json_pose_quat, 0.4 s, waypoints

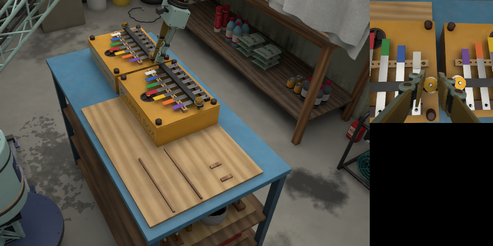R 843 27 190, -35 6 -93, 16 99 0, 28. Base. Camera 206 -1215 1072, 39 62 -68, 86 -51 3
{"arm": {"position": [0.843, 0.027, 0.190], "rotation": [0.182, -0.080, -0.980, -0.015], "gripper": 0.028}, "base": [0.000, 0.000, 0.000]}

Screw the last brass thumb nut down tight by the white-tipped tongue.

{"arm": {"position": [0.843, 0.027, 0.187], "gripper": 0.022}}
